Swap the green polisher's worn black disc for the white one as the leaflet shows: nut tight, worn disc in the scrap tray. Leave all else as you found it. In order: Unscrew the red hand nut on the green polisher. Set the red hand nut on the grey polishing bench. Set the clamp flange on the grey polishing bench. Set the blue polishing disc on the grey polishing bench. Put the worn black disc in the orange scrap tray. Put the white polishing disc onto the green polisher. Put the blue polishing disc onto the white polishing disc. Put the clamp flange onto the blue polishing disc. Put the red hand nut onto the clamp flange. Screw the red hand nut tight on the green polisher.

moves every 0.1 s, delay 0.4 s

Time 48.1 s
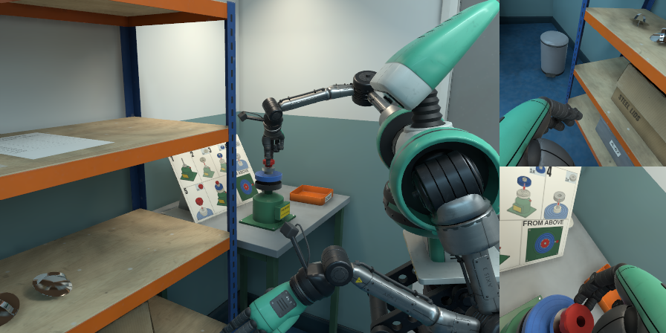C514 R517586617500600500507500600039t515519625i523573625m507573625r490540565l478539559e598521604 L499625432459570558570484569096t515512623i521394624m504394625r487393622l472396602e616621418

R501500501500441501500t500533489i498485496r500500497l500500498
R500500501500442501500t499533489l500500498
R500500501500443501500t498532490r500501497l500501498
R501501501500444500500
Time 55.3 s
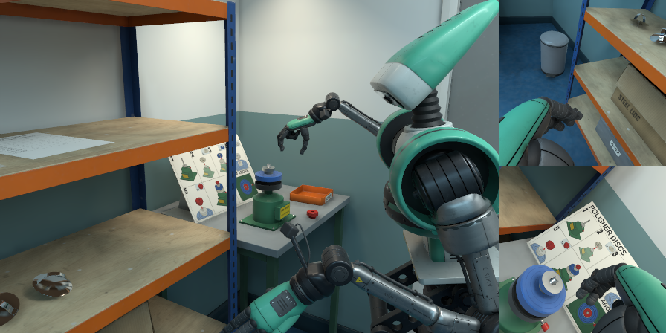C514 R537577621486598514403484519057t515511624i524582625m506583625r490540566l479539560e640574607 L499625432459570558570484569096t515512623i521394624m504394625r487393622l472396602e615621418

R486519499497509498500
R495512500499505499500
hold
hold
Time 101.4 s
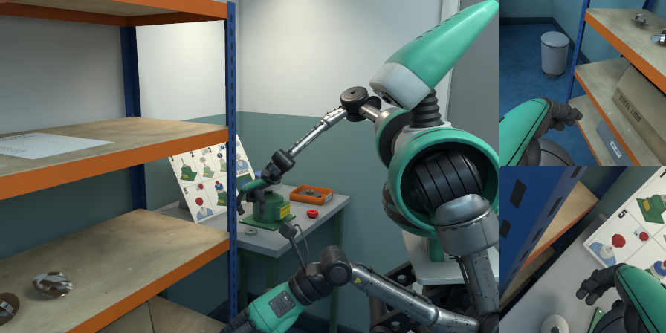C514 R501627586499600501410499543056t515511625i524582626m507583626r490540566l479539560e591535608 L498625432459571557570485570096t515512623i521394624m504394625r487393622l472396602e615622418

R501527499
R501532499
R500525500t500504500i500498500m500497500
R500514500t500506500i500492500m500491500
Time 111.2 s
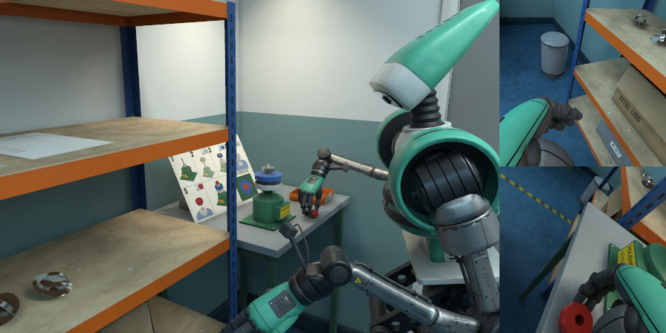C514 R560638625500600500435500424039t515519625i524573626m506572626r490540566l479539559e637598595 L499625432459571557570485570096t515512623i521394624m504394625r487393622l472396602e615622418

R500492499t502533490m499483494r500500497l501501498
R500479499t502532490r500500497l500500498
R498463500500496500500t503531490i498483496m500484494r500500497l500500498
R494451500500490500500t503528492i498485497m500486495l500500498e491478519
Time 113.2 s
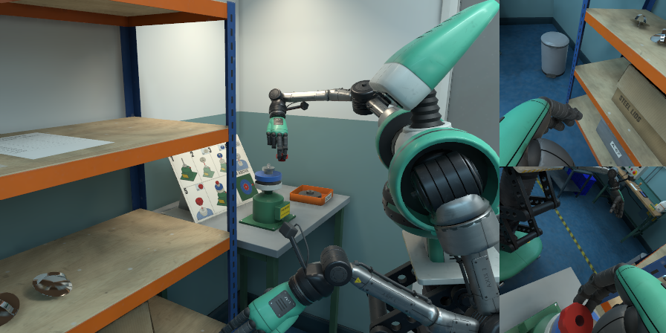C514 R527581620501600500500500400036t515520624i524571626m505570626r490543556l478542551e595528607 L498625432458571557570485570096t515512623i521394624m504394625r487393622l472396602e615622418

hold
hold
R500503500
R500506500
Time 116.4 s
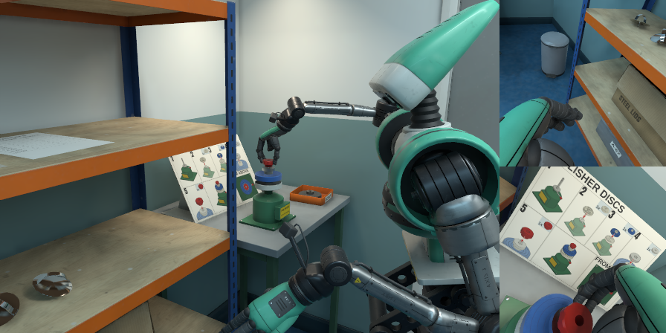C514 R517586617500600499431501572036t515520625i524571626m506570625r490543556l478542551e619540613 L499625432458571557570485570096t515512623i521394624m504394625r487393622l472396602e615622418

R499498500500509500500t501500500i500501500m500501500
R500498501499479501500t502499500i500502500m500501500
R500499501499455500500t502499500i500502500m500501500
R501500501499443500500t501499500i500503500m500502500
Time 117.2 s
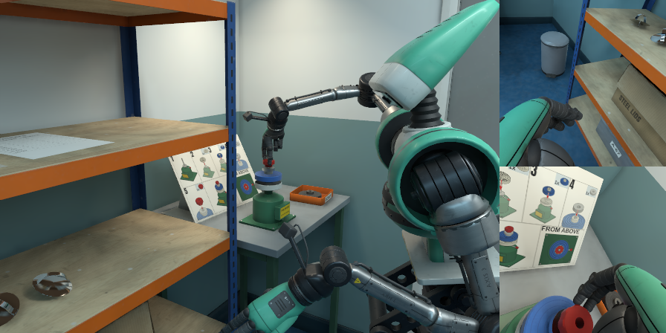C514 R517586618500600500479500598041t516516625i525573625m506572626r490543556l478542551e606524607 L498625432459571557570485570096t515512623i521394624m504394625r487393622l472396602e615622418

R499500500500443500500t500502500r500500503l501498504
R500500500499444500500r500500502l501498503
R501499501500446500500r500500502l501499503e490463499
R501499502500447501500r500500502
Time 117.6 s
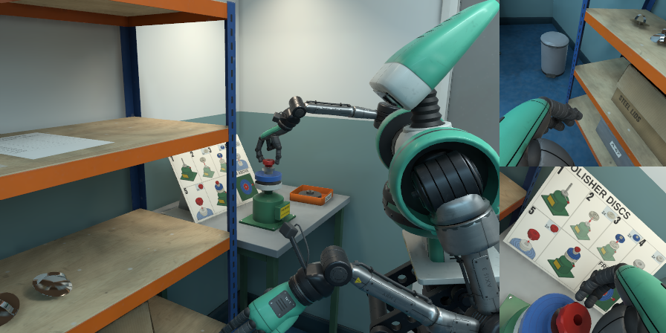C514 R518586618501600500414501551053t515512625i524580625m507579626r490540559l478540553e623549614 L499625432459571557570485570096t515512623i521394624m504394625r487393622l472396602e615622418

R500499501499446500500r500500502
R499498500499445500500r500500502l500501501
R498499498499442500500r500500502
R498499498499440500500i500499500e436492486
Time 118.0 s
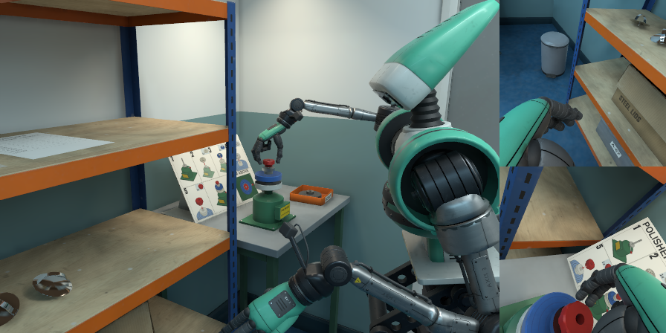C514 R517586618501600501403501476051t515514625i524580625m506580625r490540563l479538558e622547613 L499625432458571557570485570096t515512623i521394624m504394625r487393622l472396602e615622418

R498499498500439500500l500500501
R499501497499448500500t500505500i500496500m500496500
R499501497500470499500t500510500i500491500m500490500
Rt500503500i500499500m500499500
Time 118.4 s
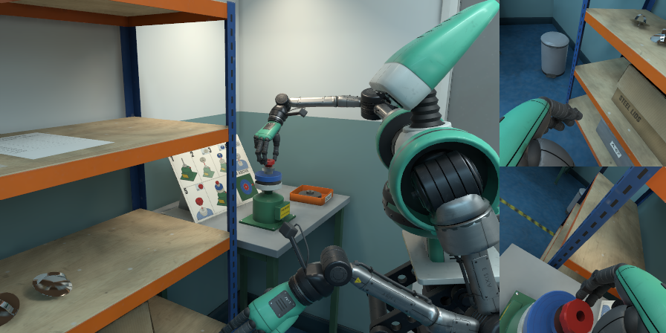C514 R518586618500600501446501416051t515514625i524580626m506580625r490540566l479539559e605533611 L499625432458571557570485570096t515512623i521394624m504394625r487393622l472396602e615622418

R501499500501500499500t501511498i500494499m500496499r500500498l500500498
R502500501500510499500t502522494i499489498m499491497r500500497
R501500501500531500500t503531490i498484496m499485495r500500497l501500497
R501500500500550500500t503528491r500500497l501501497
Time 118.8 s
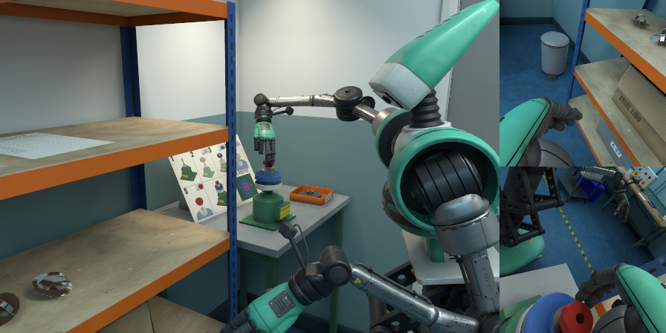C514 R517586618499600500510500400043t515518625i524576626m506576625r490540566l479539560e584534604 L498625432459571557570485570096t515512623i521394624m504394625r487393622l472396602e615622418

R501500500500559500500t503530490i498481496m500483495r500500497
R501500501500560500500r500500497l501501498
R500500501500558500500r500500497l500500498
R500501500500556501500t504529490l500500498
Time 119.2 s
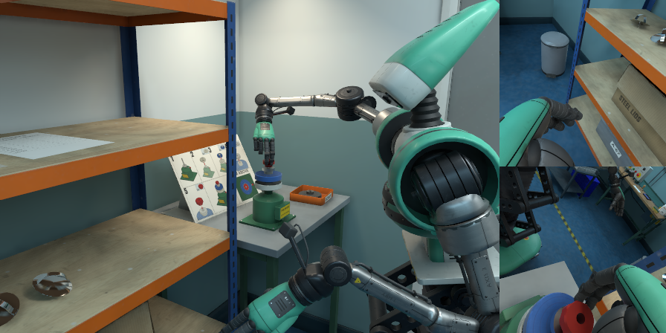C514 R517586618500600501493501400036t515523624i524575625m506574625r490540564l479539558e588534606 L498625432459571557570485570096t515512623i521394624m504394625r487393622l472396602e615621418

R500501500500555501500r500501497l500500498
R499501500501555501500
R499501501501556500500t504530490m499484495r500501498l500501498
R499500501500557500500
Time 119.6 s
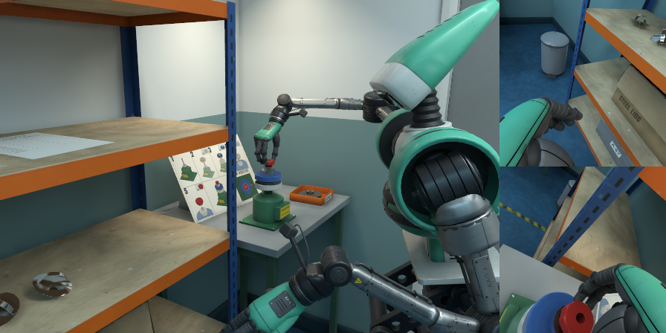C514 R518586618501600500423501436036t514523624i525574625m506574625r490540560l479540554e613539612 L499625432459571558570485570096t515512623i521394624m504394625r487393622l472396602e615621418

R499500501500558500500
R499500502501559500500i497484496m500487496r500501499l500501499e483458499
R499500502501560499500t503530490i498485496
R499500502501561499500
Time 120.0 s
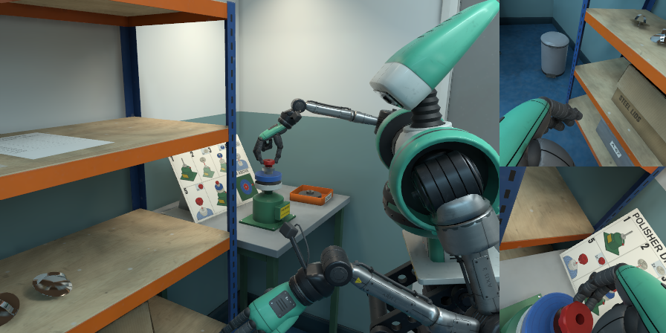C514 R518586617500600500400500506035t515522624i525573625m506573625r490541557l479540552e624554614 L499625432458571557570485570096t515512623i521394624m504394625r487393622l472396602e615621418

R499500502501561499500t502529491i498486496m500489496r499502499
R499500502501559499500
R499499501501542499500
R500499501501520499500t505531491i498487497
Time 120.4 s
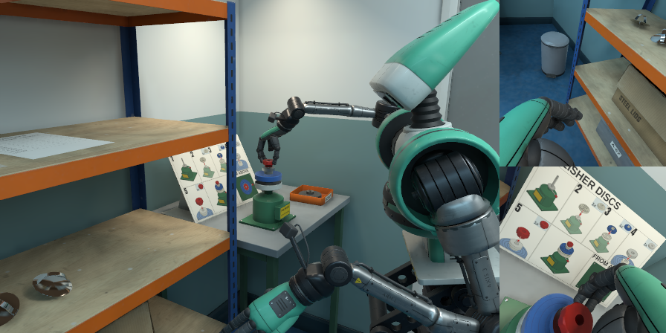C514 R517586617500600499435501576036t516521624i524572625m506572625r490542556l478542551e618541613 L499625432458571557570485570096t515512623i521394624m504394625r487393622l472396602e615622418

Rt506533490m500488496
hold
hold
Rt503520495i499491498m500493498
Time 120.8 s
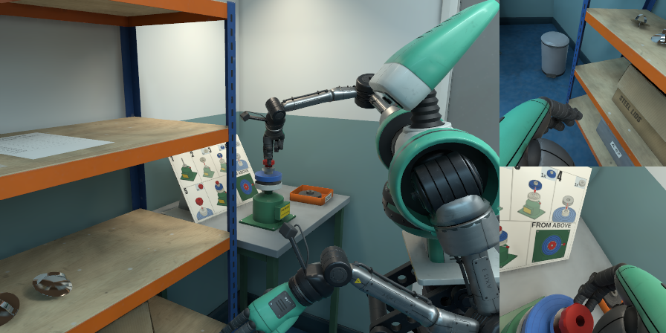C514 R517586617500600500504500600036t513521624i524571625m506572625r490543555l478542551e600523605 L498625432459571557570485570096t515512623i521394624m504394625r487393622l472396602e615622418

R500499502500495500500t500503500i500498500m500499500
R500500502500476500500t500499500i500501500m500501500
R500500502500455499500t500499500i500502500m500502500e540529518
R501501501500443499500t500500499i500503500m500502500
R502501501500439499500t499499500i500503500m500503500
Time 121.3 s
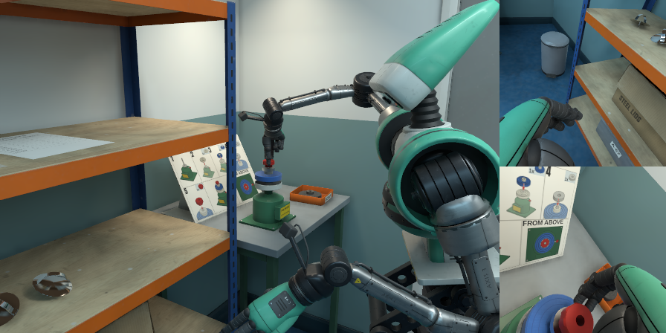C514 R517586617500600500509500600036t514521624i524572625m506572625r490543555l478542551e599522605 L498625432458571557570485570096t515512623i521394624m504394625r487393622l472396602e615622418

R501501500500438500500t499495500i500506500m500507500r500498502l500499502
R500501500500439500500t500495500m500505500r500499504l500499503
R500501500500440500500t501498500r500498507l501498506
R500500500501441500500l501499503
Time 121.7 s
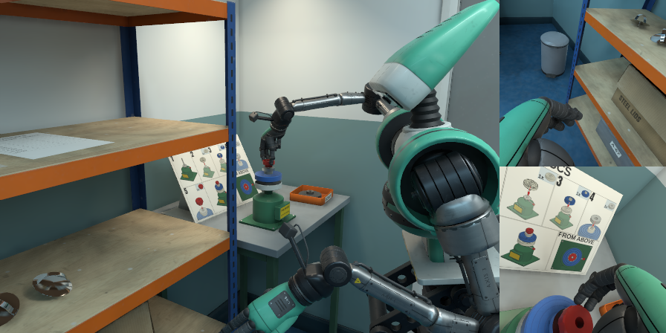C514 R517586617500600500460500592042t515517624i524574625m506574625r490543555l478542551e612532611 L498625432459571558570485570096t515512623i521394624m504394625r487393622l472396602e615622418

R500500500500443500500r500500504
R501499501500444500500r500500502l500500502
R501499502499445500500r500500502e474459498
R500498501499445501500r500500502
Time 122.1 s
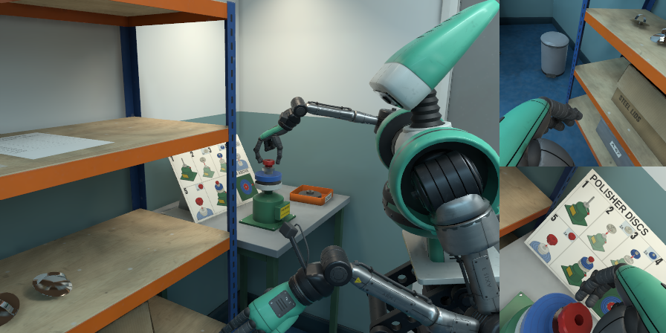C514 R517586617501600500405501532052t514513624i524579625m506580625r490542560l478540554e624553614 L499625432459571557570485570096t515512623i521394624m504394625r487393622l472396602e615622418

R499499500499444500500r500500502l501500502
R498498499499442500500r500499501
R498499498499440500500r500499501
R498499498499439500500l500499501
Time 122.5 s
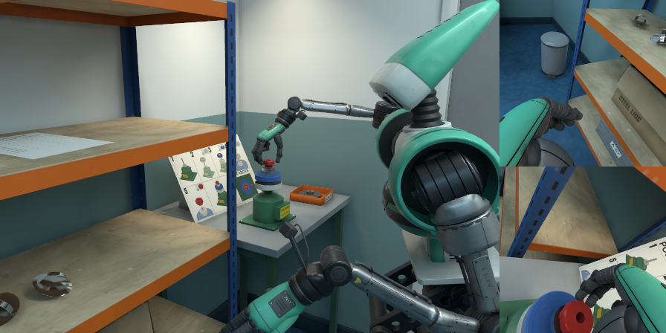C514 R518586618501600501410502456051t515513624i524579625m506580625r490541564l478540557e619543613 L499625432458571557570485570096t515512623i521394624m504394625r487393622l472396602e615622418

R498499498499452500500t500506500i500494500m500495500
R499500497499475499500t500511500i500489500m500489500
Rt500504500i499498500m500499500
R501500500t501511498i499496499m500497499r500500498l501501498
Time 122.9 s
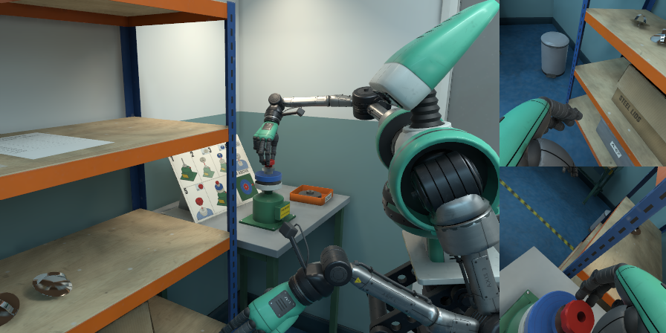C514 R518586618500600501468501405051t515513624i524580625m506580625r490540566l479540559e597533609 L499625432458571557570485570096t515512623i521394624m504394625r487393622l472396602e615622418

R501500501500514499500t502522494i498491498m500492497r500500497
R500500501500536500500t503529491i499486497m500487496l501500497
R501499501501553500500t503526492m500487496r500500497l501500497
R501499501501560500500t503529491i498482496m500483495r500500497
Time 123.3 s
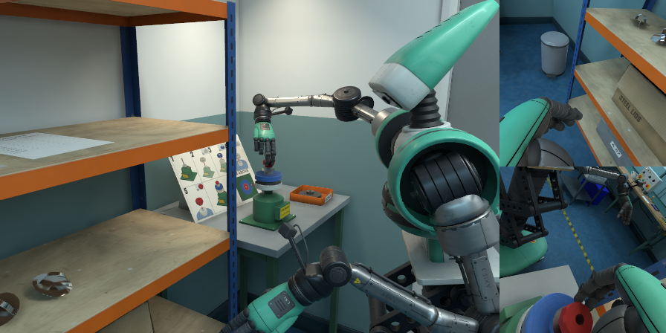C514 R517586617499600500511500401040t515520625i524574626m506574625r490540566l478539560e583534604 L498625432459571557570485570096t515512623i521394624m504394625r487393622l472396602e615622418

R501500500500560500500t503528491i498481496r500500497l500500498
R500500500500557501500r500500497l500500498
R500501501500555501500l500500498
R500501500500554501500i497483496r500501497l500501498
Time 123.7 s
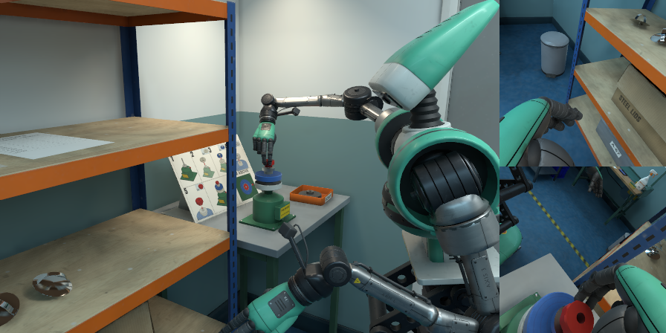C514 R517586618501600501470501405036t515524624i524575625m506575625r490540563l479539556e596534609 L498625432459571557570485570096t515512623i521394624m504394625r487393622l472396602e615622418

R499501500500553501500
R499500501501554500500
R499500501501556500500t504530490r500501499l500501499
R499500501501558500500
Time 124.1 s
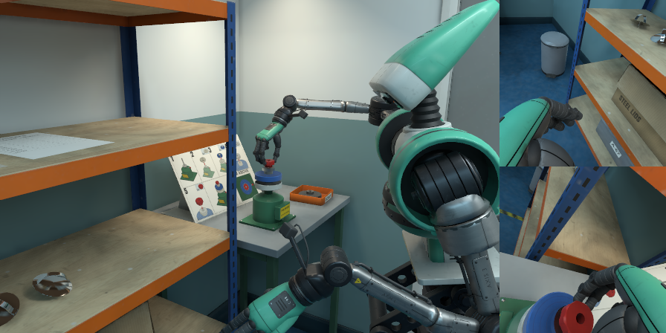C514 R518586617501600500411501454035t515523624i525574625m507574625r490540560l479540554e618543613 L499625432459571558570485570096t515512623i521394624m504394625r487393622l472396602e615622418

R499500502501558500500
R499500502501559500500r500501499l500501499
R499499502501560500500
R499499502500560500500
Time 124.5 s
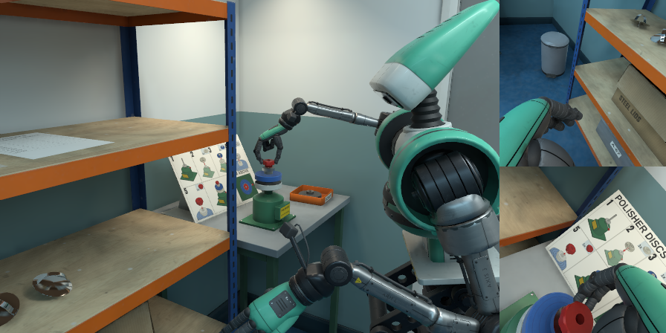C514 R518586617501600500404501527036t515522624i525573625m507573625r490541557l478541552e624554614 L499625432459571557570485570096t515512623i521394624m504394625r487393622l472396602e615622418

R499499502500559499500t502528492i498487497m499489497r500501499
R499499502501542499500t501512498i499495499m500495499
R499499501501517499500t501500500i500501500m500501500r500499500
R500499502500485499500t502500500i500502500m501501500r500499501
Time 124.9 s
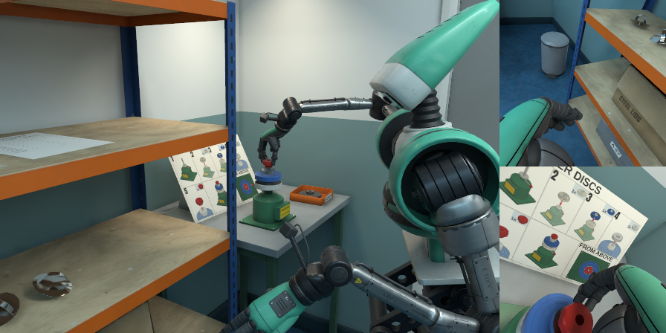C514 R517586617499600500453500588036t516521624i525572625m506572624r490542556l478542551e614532611 L499625432458571557570485570096t515512623i521394624m504394625r487393622l472396602e615622418

R501500502500459499500t502500500i500503500m500502500
R501501501500444500500t501500500i500503500m500503500
R501501500500440500500t499498499i500505500m500505500l500500501
R501501500500440500500t498495499i500505500m500506500r500498503l501498503
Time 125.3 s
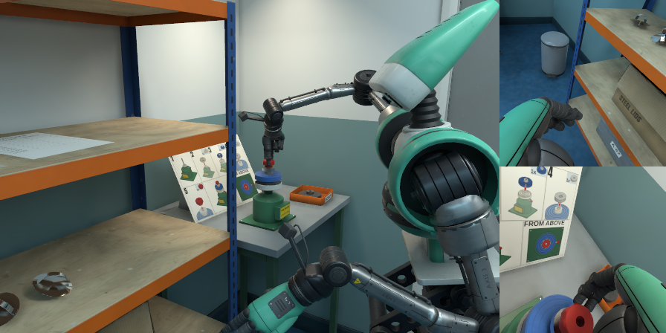C514 R517586617500600500507500600038t514519624i524572625m506572625r490542556l478542551e599520604 L498625432459571557570484570096t515512623i521394624m504394625r487393622l472396602e615622418

R500501500500441499500m500503500r500499506l501497504
R499501500500441500500t499498500m500502500r500499505l500499503
R499500500500442500500t500501500l500499502
R500500500500443500500i499501500r500500502l500500502
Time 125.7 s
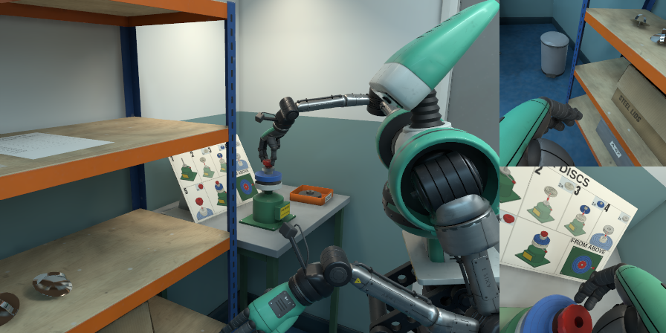C514 R517586618500600500445500584045t516516625i524576625m506576625r490542557l478542551e616534611 L499625432459571558570485570096t515512623i521394624m504394625r487393622l472396602e615622418

R501499501500446500500r500500502e491467500
R502499501500447501500r500500502l500500502
R500499501499447500500r500500502
R499498501499445500500l500500502
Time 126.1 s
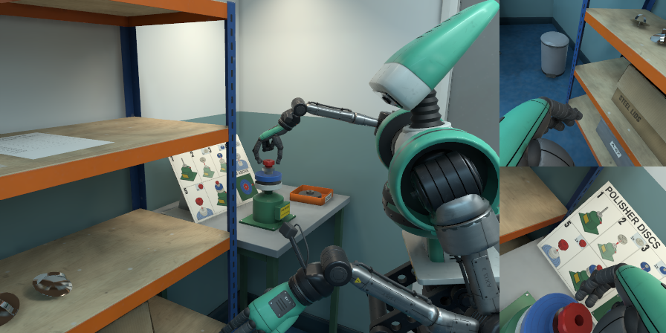C514 R517587617501600500402501517052t515513624i524579625m506580625r490540562l478540555e624555614 L499625432459571557570485570096t515512623i521394624m504394625r487393622l472396602e615622418

R498498499499443500500r500500501
R498499498499440500500e435489487
R498499497500439500500l501500501
R499501497499444500500t500503500i500497500m500497500
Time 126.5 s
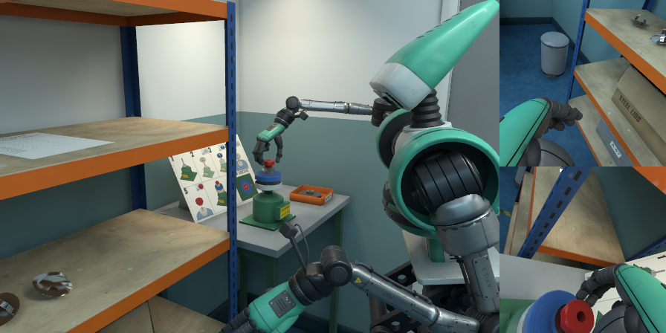C514 R518587618501600501416501446051t515514624i523580625m506580625r490540565l478539557e617540613 L499625432458571557570485570096t515512623i521394624m504394625r487393622l472396602e615622418

R499501497499466499500t500509500i500491500m500491500
Rt500501500i500498500m500498500
R501499500501499499500t500509499i500496499m500497499r500500499l500500499
R501499501501506500500t501519496i499492498m500493497r500500497l500500497
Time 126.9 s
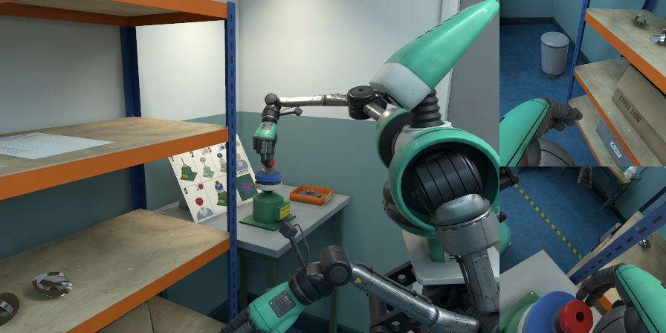C514 R517586618499600501480501402052t515514624i523580625m506580625r490540566l478539559e593533608 L498625432458571557570485570096t515512623i521394624m504394625r487393622l472396602e615621418

R501500501501526500500t503532491i499484497m499485496
R501500500500547500500m499485496r500500497l501500497
R501500501500558500500t503529491i498483497m499484496r500500497
R501500501500560500500l500501498
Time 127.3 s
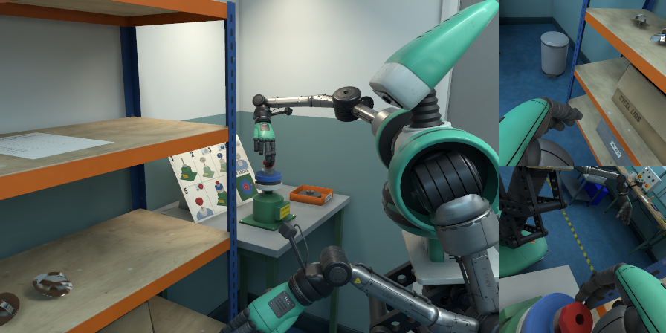C514 R517586617500600500510500401042t515519624i523576625m506576625r490540565l479539559e583534604 L498625432459571557570485570096t515512623i521394624m504394625r487393622l472396602e615621418

R501501501500558500500m500484495r500500497l500500498
R500501500500557501500l500500498
R499502500500555501500r499501497l500501498
R499502500500555501500
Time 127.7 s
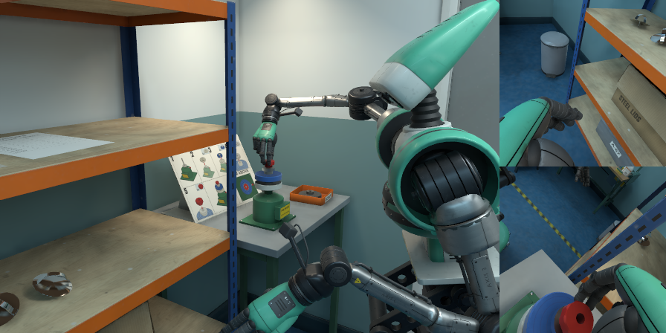C514 R517586618500600501459501409036t515524624i524574625m506574625r491540562l479540556e600534610 L499625432459571557570485570096t515512623i521394624m504394625r487393622l472396602e615621418

R499501501500555500500
R499501501500557500500r500501499l500501498
R499501502501558500500
R499501502501560500500e485462500
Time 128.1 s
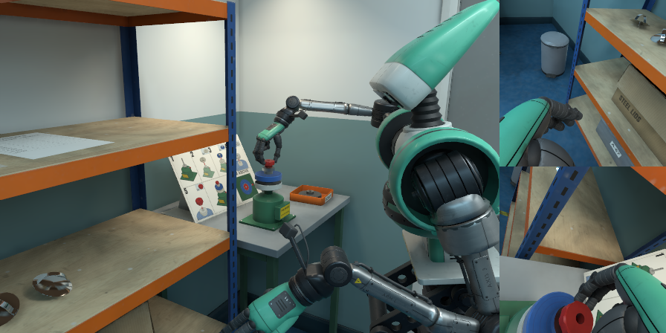C514 R518586617501600500406501465036t515523624i524574625m506574625r490540558l479540553e621546613 L499625432459570558570485570096t515512623i521394624m504394625r487393622l472396602e615621418

R499500502501560499500t503531490m500486496r500502499
R499500502501561499500
R499500503501561499500
R499500502501561499500
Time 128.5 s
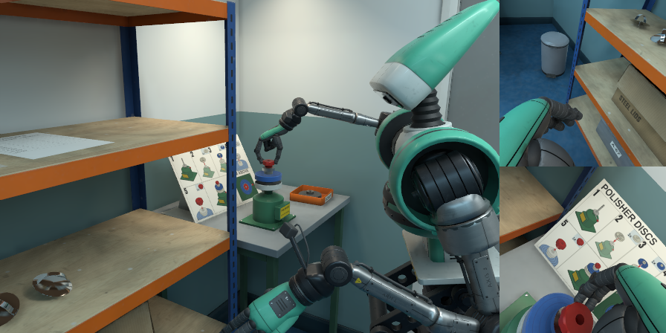C514 R517586617500600499408500540036t515522624i524573625m506573625r490541557l478542551e624553614 L499625432458571557570485570096t515512623i521394624m504394625r487393622l472396602e615621418

R499500502501546499500
R499500502501524499500t504531490i498487497m500488496
hold
R501500502t506529491i498488497m500488496
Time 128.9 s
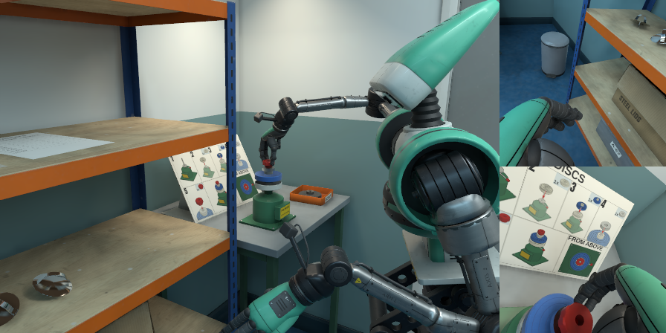C514 R517586617499600499468501595036t515521624i524572625m506572625r490543556l478542550e610530610 L499625432458571557570485570096t515512623i521394624m504394625r487393622l472396602e615621418

Rm500489496
Rt504521495i499492498m500492497
R500500502500499499500t500506499i500498499m500498499
R500500502500494499500t499500500i500501500m500501500
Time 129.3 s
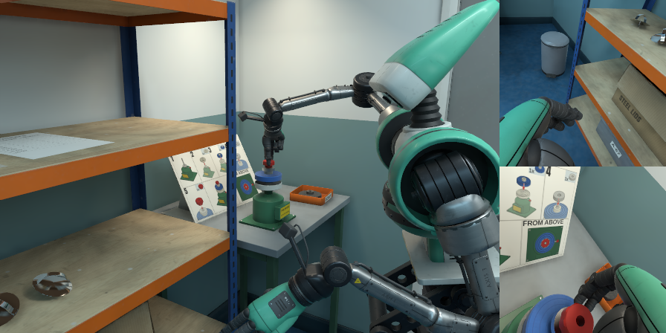C514 R517586617499600500509500600036t513521624i524572625m506572625r490543556l478542550e599522605 L498625432459571557570485570096t515512623i521394624m504394625r487393622l472396602e615621418

R500500502500474499500t499499500i500501500m500501500e524517512
R501501502500453499500t500499499i500502500m500502500
R502501501500442499500t499499499i500503500m500503500
R502501501500439500500t500496499i500506500m500506500r500499502l500499501
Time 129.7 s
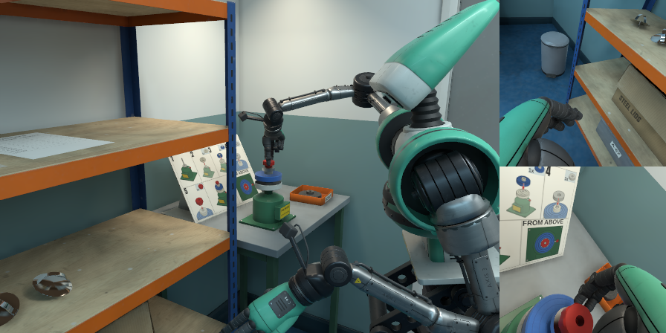C514 R517586617499600500509500600037t514520624i524572625m506573625r490543556l478542550e599522605 L499625432459571557570485570096t515512623i521394624m504394625r487393622l472396602e615621418

R501501500500439500500t500495500r500498504l500499503
R500501500501439500500t501497500r500497505l501498506
R500501500501440500500t501500501r500499506l500499504
R500500500500441500500i500501500
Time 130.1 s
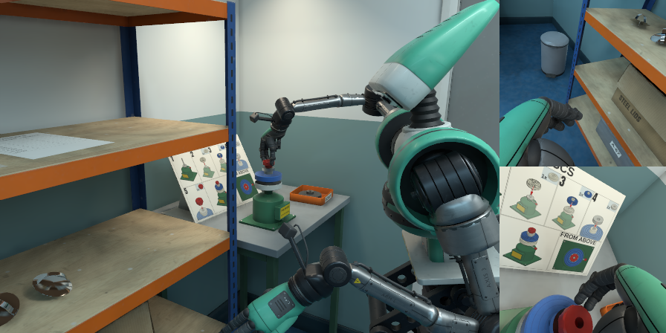C514 R517586618500600499458501591043t514516624i524574625m506575625r490543556l478542550e612533611 L498625432459571558570485570096t515512623i521394624m504394625r487393622l472396602e615622418

R501500500499443500500r500501503l500500502
R501499501499444500500r500500502
R501500502500445500500r500500502e473458498
R500499501500445500500l500500502
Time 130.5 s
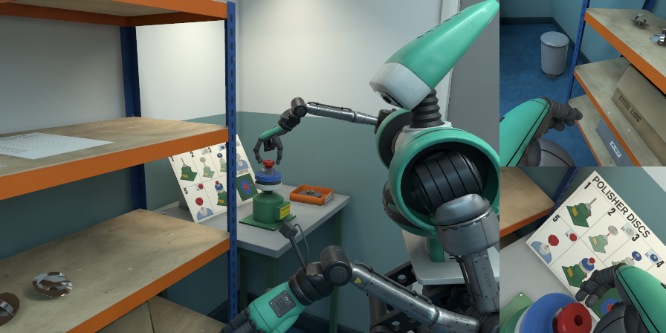C514 R517587617501600500404500530052t514513624i524579625m506580625r490540561l478540556e624554614 L499625432459571557570485570096t515512623i521394624m504394625r487393622l472396602e615622418

R499499500499444500500
R498498499499442500500r500499501
R498499498499440500500l501499501
R498499498499439500500t500501500
